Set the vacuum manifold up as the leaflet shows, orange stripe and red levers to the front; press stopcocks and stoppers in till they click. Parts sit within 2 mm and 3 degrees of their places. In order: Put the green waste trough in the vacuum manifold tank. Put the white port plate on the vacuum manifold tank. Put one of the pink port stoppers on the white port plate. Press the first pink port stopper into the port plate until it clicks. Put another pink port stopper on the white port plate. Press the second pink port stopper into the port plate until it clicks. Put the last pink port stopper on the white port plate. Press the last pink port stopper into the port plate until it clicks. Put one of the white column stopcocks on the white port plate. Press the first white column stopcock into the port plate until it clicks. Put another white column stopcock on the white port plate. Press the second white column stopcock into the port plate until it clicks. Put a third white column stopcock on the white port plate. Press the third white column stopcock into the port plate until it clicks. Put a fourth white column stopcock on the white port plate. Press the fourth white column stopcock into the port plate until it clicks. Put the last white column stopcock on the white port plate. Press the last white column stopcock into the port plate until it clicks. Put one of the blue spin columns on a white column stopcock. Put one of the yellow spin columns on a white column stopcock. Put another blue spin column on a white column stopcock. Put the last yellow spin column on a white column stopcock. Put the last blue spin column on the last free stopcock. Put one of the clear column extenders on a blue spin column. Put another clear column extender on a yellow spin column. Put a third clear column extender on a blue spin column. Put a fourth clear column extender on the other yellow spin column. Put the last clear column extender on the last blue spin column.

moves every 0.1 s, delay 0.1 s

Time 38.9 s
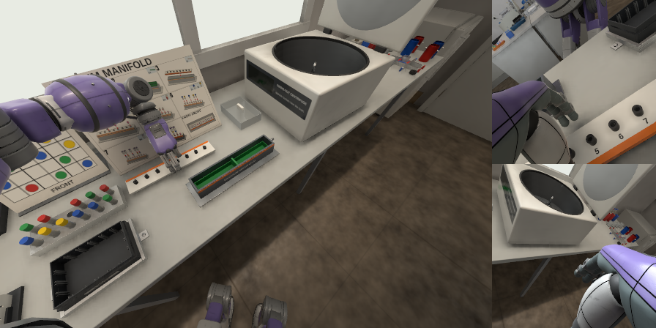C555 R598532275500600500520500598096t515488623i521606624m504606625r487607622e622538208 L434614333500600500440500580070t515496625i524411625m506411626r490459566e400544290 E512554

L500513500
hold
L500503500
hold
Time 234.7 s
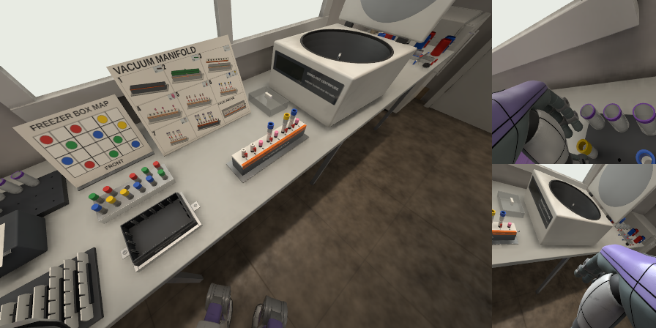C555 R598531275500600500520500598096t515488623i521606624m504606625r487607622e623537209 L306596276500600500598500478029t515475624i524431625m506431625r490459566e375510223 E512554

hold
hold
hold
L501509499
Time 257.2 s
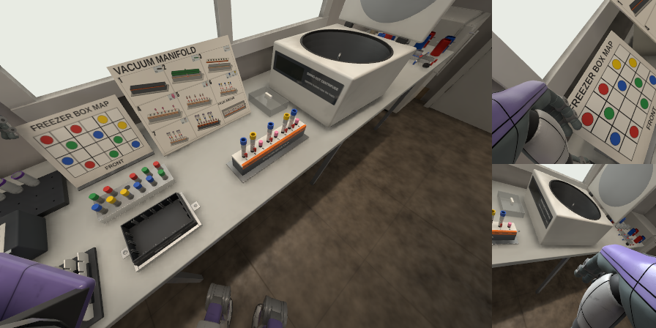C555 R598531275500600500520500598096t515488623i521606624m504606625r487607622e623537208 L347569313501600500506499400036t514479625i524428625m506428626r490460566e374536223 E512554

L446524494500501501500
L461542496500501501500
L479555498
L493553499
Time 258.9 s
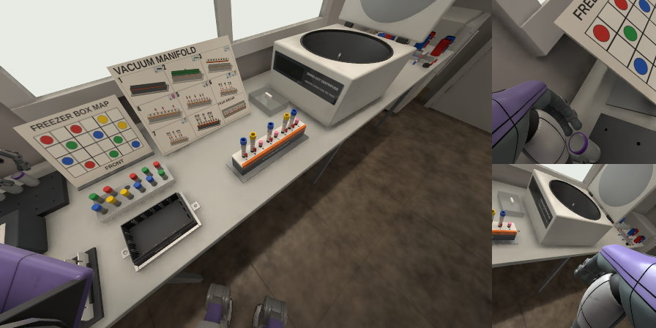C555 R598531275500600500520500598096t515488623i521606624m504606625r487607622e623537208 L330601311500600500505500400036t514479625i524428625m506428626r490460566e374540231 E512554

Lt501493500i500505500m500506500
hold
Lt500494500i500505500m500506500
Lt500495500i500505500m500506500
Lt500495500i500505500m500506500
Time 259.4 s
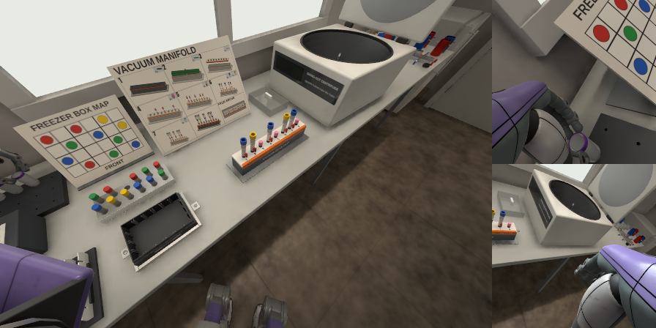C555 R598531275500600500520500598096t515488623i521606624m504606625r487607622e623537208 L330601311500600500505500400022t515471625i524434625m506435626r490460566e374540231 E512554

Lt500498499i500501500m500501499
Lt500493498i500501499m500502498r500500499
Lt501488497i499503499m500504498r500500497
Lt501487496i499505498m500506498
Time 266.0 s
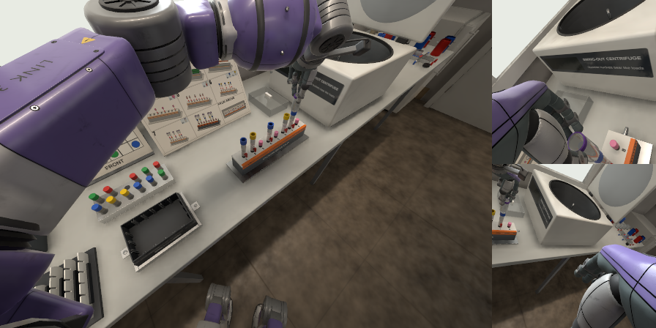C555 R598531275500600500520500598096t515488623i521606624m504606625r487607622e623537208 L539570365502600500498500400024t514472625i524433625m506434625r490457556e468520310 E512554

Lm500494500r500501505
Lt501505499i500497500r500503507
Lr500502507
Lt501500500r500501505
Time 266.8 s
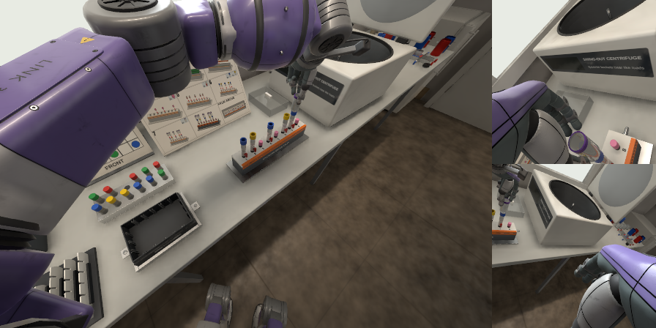C555 R598531275500600500520500598096t515488623i521606624m504606625r487607622e622537208 L537569365502600500498500400035t515478625i524428625m506428625r490460566e466520310 E512554

L462487490500498500500e458487504
L445493485500498500500e441489503
L436499483500498500500e434495499
L435501483499497500500e434497493
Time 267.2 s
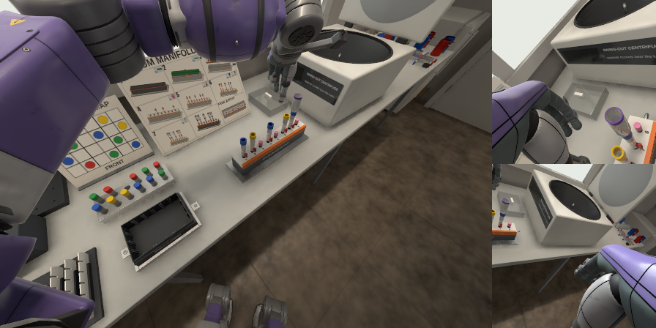C555 R598532275500600500520500598096t515488623i521606624m504606625r487607622e623537208 L518565359502600501501501400035t515478625i524428625m506428625r490460566e444516311 E512554

L434501482499497501500
L436500482499497501500
L435502482499497501500
L435502483499497500500
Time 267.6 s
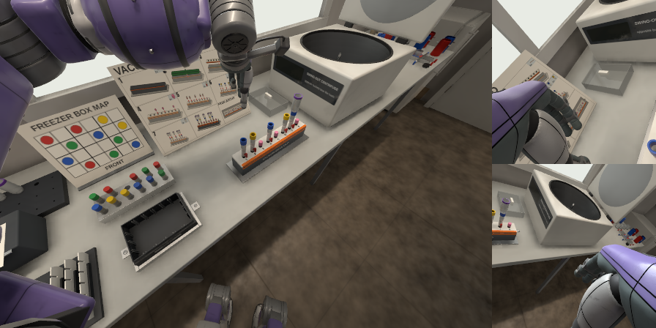C555 R598532275500600500520500598096t515488623i521606624m504606625r487607622e623537209 L491566352501600501505501400035t515478625i524428625m506428625r490460566e418517304 E512554

L434501482499497500500e442503467
L435501482499497501500e447503463
L436501482499497501500e450506458
L436501483e453509453
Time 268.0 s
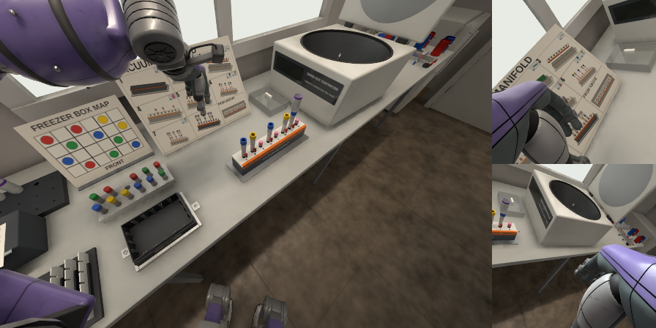C555 R598532275500600500520500598096t515488623i521606624m504606625r487607622e622537209 L463566344501600500510500400035t515478625i524428625m506428625r490460566e395519288 E512554

L437500483499497500500e458509450
L435501482500497500500e462511445
L435501482500497501500e468511442
L436501483500497501500
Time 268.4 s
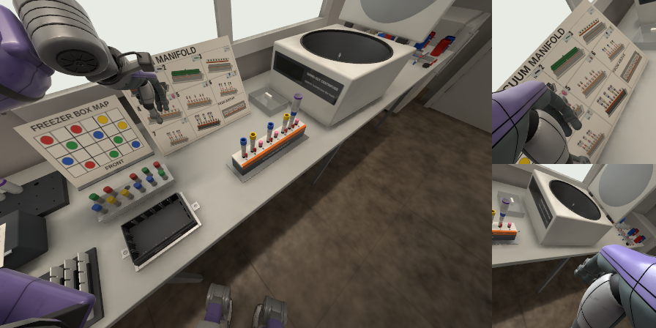C555 R598532275500600500520500598096t515488623i521606624m504606625r487607622e623537209 L436567336501600500513500401035t515478625i524428625m506428625r490460566e379523264 E512554

L436501483499497500500
L436501483499497500500
L436501483500497501500e493513447
L436501483500497501500e496514453
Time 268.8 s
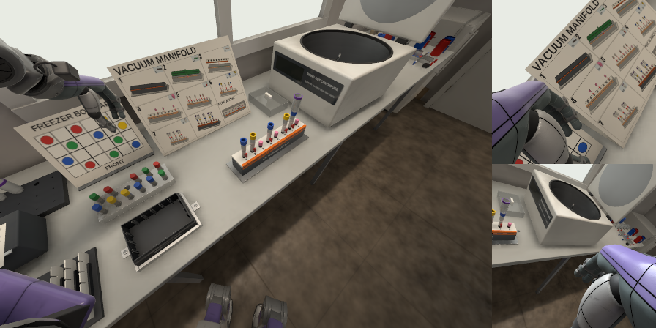C555 R598532275500600500520500598096t515488623i521606624m504606625r487607622e623537208 L409567329501600500517500402035t515478625i524428625m506428625r490460566e373528241 E512554

L437501483500497500500e499512458
L435501483500497500500e501508462
L436501483500497501500e503508471
L435500482500497501500e503506476
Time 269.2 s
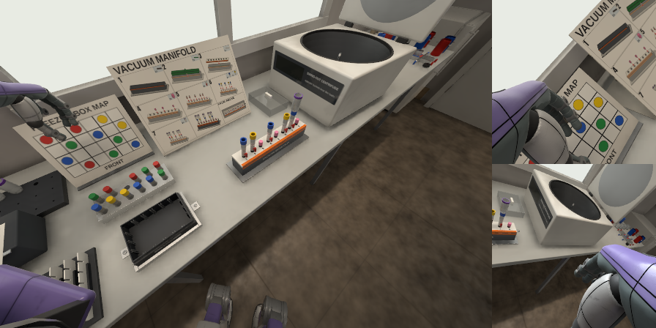C555 R598531275500600500520500598096t515488623i521606624m504606625r487607622e623537209 L382567322501600500522500402035t515478625i524428625m506428625r490460566e373532225 E512554

L436501482500497501500e503504481
L437502482499498501500e502503489
L436500483500497501500e501502495
L436501483500497500500e500502500
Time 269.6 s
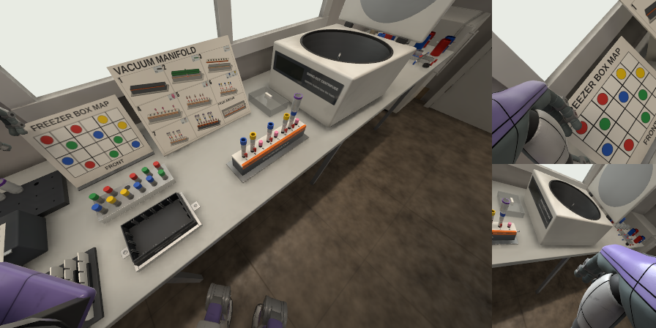C555 R598532275500600500520500598096t515488623i521606624m504606625r487607622e623537209 L355568314501600500525500403035t515478625i524428625m506428625r490460566e374534219 E512554

L435502482500497501500e499502505
L437505483500497501500e499502509
L444519485
L454537488500498501500
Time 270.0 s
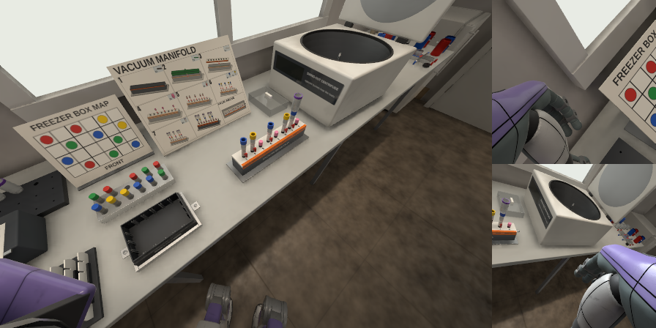C555 R598531275500600500520500598096t515488623i521606624m504606625r487607622e623537209 L329571307501600500529500404035t515478625i524428625m506428625r490460566e374535222 E512554

L473551493
L489557497
L498548500
L500534500
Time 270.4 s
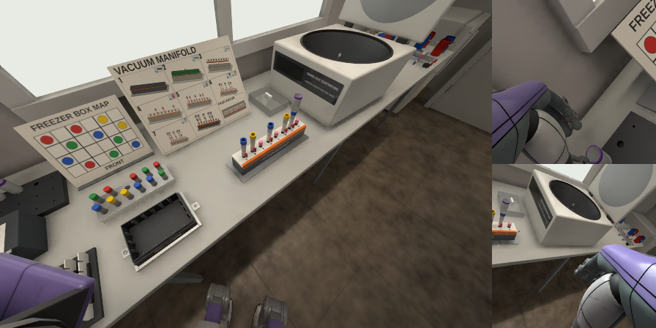C555 R598531275500600500520500598096t515488623i521606624m504606625r487607622e623537208 L322592305500600500530500405035t515478625i524428625m506428625r490460566e374538225 E512554

L500518500
Le501505500
hold
hold
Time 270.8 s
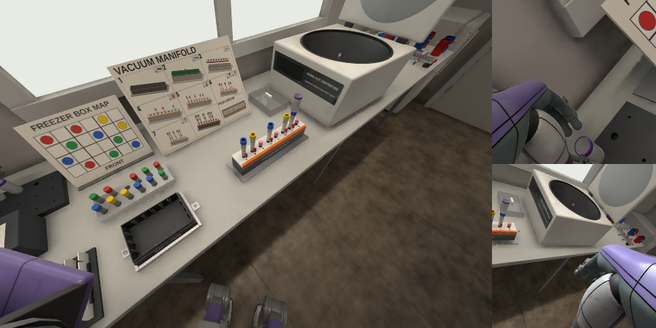C555 R598531275500600500520500598096t515488623i521606624m504606625r487607622e623537208 L322597304500600500530500405035t515478625i524428625m506428625r490460566e374540225 E512554

L501508501
L501514501
L500511501
L500504501
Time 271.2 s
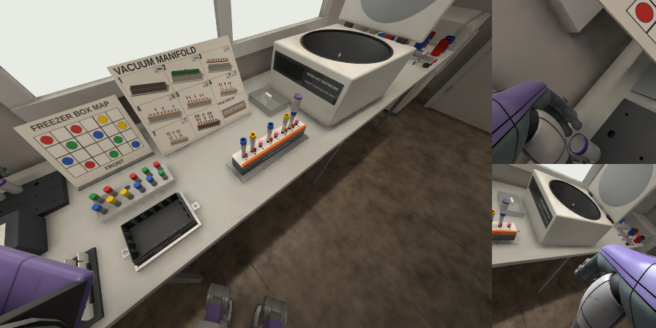C555 R598531275500600500520500598096t515488623i521606624m504606625r487607622e623537208 L322601305500600500530500405035t515478625i524428625m506428625r490460566e374541226 E512554

hold
hold
Lt500496500i500502500m500503500
Lt500494500i500504500m500505500
Li500504500
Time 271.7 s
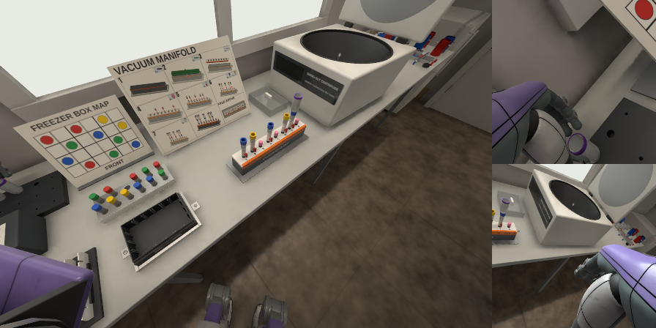C555 R598531275500600500520500598096t515488623i521606624m504606625r487607622e623537208 L322601305500600500530500405032t515477625i524429625m506429625r490460566e374541226 E512554

Lt500495500i500504500m501505500
Lt500495500i500504500m501505500
Lt500495500i500504500m500505500
Lt500500499i500504500m500501499
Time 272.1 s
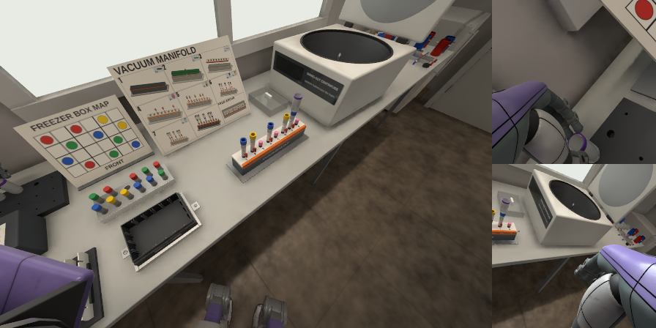C555 R598531275500600500520500598096t515488623i521606624m504606625r487607622e623537208 L322601305500600500530500405022t515471625i524434625m507435626r490460566e374541226 E512554

Li500504500m500500499
Lt500495499i500500499m500502499
Lt501490498i500501499m500505499r500500499
Lt501487498i499502499m500506499r500500497
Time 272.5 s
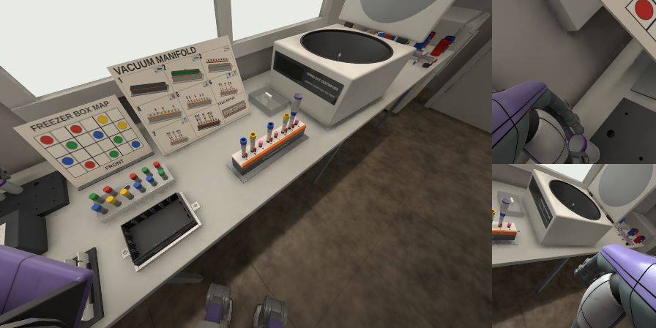C555 R598531275500600500520500598096t515488623i521606624m504606625r487607622e623537208 L322601305500600500530500405021t515471624i524436625m507435625r490460566e374541226 E512554

Lt501490497
L500498500t501491498i499504499r500500497
L500488500m499507498r500500497
L501474500t500491498m499507497
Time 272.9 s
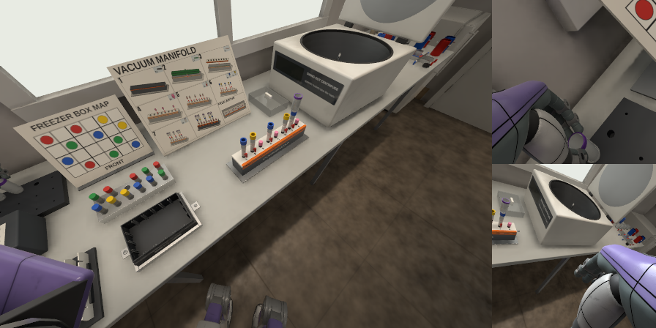C555 R598531275500600500520500598096t515488623i521606624m504606625r487607622e623537208 L322600305500600500530500405019t515469624i524435625m507435626r490460562e374540225 E512554

L504458501r500500497
L511448503t500490497r500499497e499488492
L529452507t500489497i500504499e500492488
L546464511t500487497i500505499r500499498e501493485
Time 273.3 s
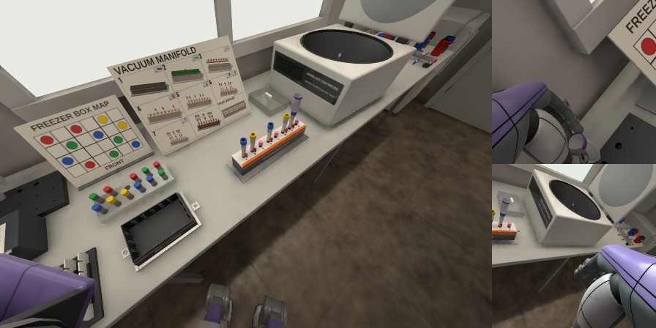C555 R598531275500600500520500598096t515488623i521606624m504606625r487607622e623537208 L326582306500600500530500405019t515470625i523436625m506436625r490459559e374536222 E512554

L558480514r500499498e502497486
L564490516i499505499m500507498e501497492
L564496517m500507497r500499499e500496498
L565497517e499496503
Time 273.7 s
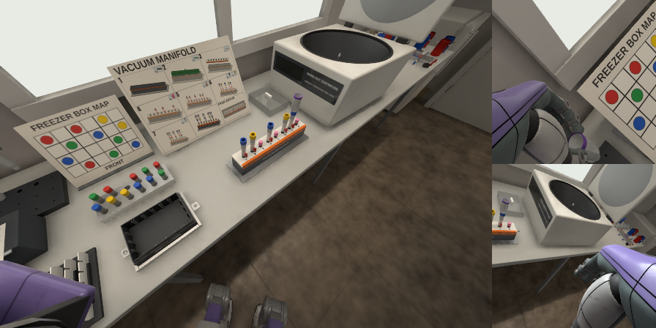C555 R598531275500600500520500598096t515488623i521606624m504606625r487607622e623537208 L350574312499600500530500405018t515469625i524436625m506436626r490458557e375534217 E512554

L565496516500499499500e498497509
L565496516e497496516
L565496517e496494522
L565496517e496492529
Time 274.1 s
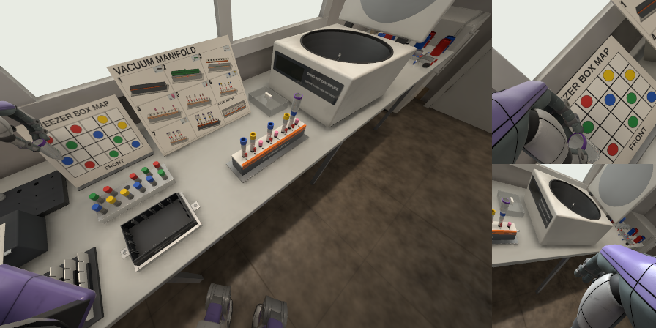C555 R598531275500600500520500598096t515488623i521606624m504606625r487607622e623537209 L378572319499600500531500405018t515469625i524436625m506436625r490457556e374532223 E512554

L563496516e497492535
L565495517e499492543
L564496517e502490550
L565496516
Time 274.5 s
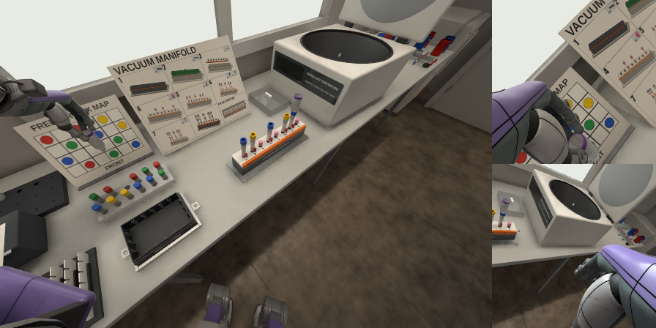C555 R598531275500600500520500598096t515488623i521606624m504606625r487607622e623537208 L405570326500600500531500405018t515469625i524436625m506436625r490457556e373529241 E512554

L565496516
L565495517
L565495517
L564496516e532485563
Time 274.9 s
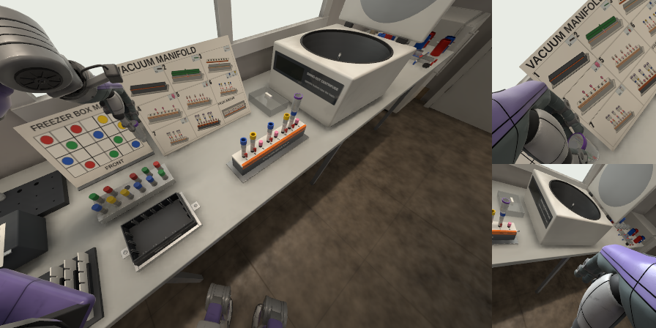C555 R598531275500600500520500598096t515488623i521606624m504606625r487607622e623537208 L432569333500600500531500405018t515469625i524436625m506436625r490457556e380523267 E512554

L564496516e539485561
L565495516e546485555
L566496516e551489552
L564495516e555490545
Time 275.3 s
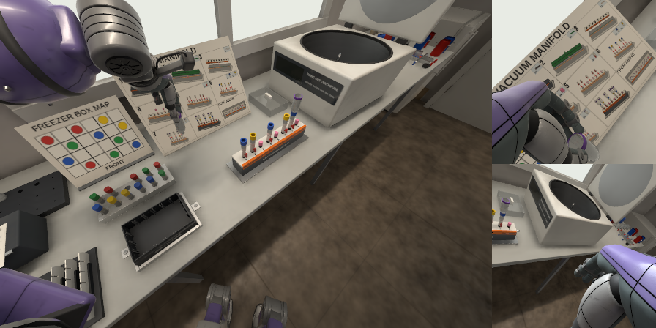C555 R598532275500600500520500598096t515488623i521606624m504606625r487607622e623537208 L459567340500600500531500405018t515469625i524436625m506436625r490457556e399517291 E512554

L564496516500500499500e558491539
L566495517e561493534
L566496516e563496528
L565496516e565497522
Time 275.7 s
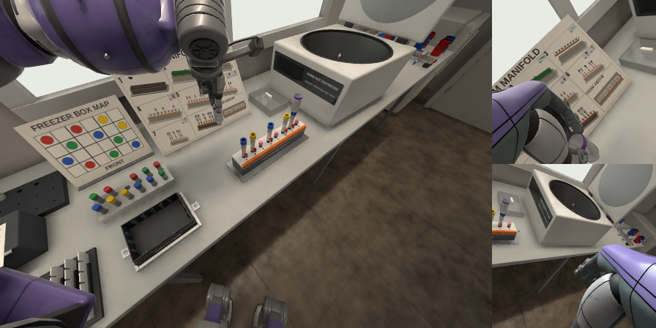C555 R598532275500600500520500598096t515488623i521606624m504606625r487607622e623537208 L486565347500600499532499405018t515469625i524436625m506436625r490457556e424514306 E512554

L565495516501500500500e565497516
L564495516e566498510
L564496516e566499504
L562498516e566501498
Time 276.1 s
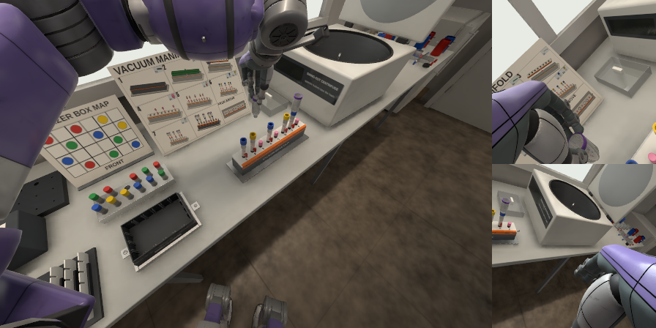C555 R598531275500600500520500598096t515488623i521606624m504606625r487607622e623537208 L514563354500600499532499405018t515469625i524436625m506436625r490457556e452513311 E512554

L548503512
L534507509501500499500
L516506505
L505502502
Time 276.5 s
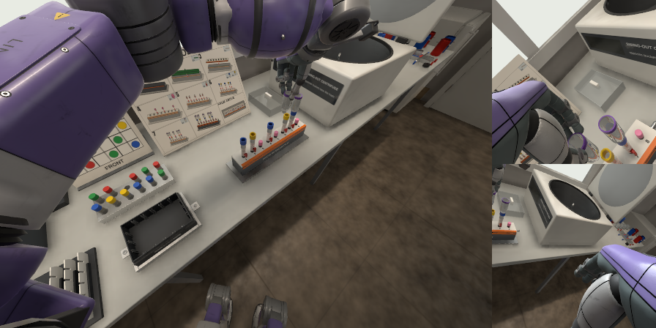C555 R598531275500600500520500598096t515488623i521606624m504606625r487607622e622537208 L532565359500600499532499405018t515469625i524436625m506436625r490457556e469515309 E512554

hold
hold
L499506501500500499500
L499511501500500498500
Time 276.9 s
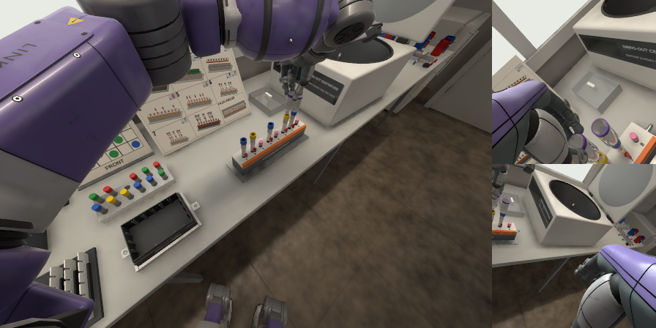C555 R598531275500600500520500598096t515488623i521606624m504606625r487607622e623537208 L532565359501600500532500405018t515469625i524436625m506436625r490457556e468516309 E512554

L499513501
L499511501
L500508500
L500503500
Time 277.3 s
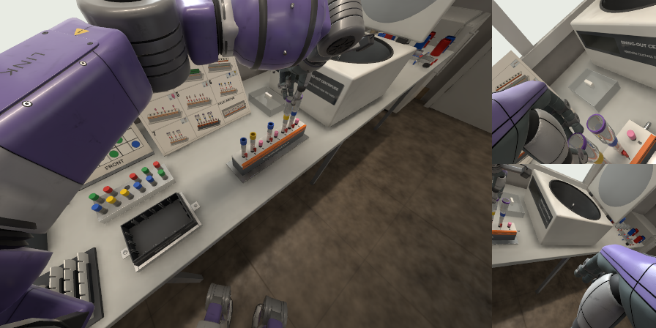C555 R598531275500600500520500598096t515488623i521606624m504606625r487607622e623537208 L532570359502600500532499405018t515469625i524436625m506436625r490457556e468519310 E512554

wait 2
Lt501494498i499503499m500504498
Lt500501500i500501500m500501500
Li500499500m500499500
Lt500501500i500498500m500498500
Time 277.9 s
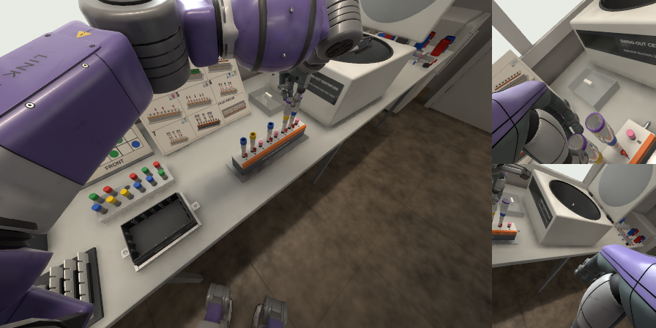C555 R598531275500600500520500598096t515488623i521606624m504606625r487607622e623537208 L532570359502600500532499405021t515472625i524436625m506436625r490457556e468519310 E512554

Lt500501500i500497500m500497500
Lt500502500i500497500m500497500
Lt500508499i500492500m500493500r500501504
Lt500507499i500495500m500495500r500502506
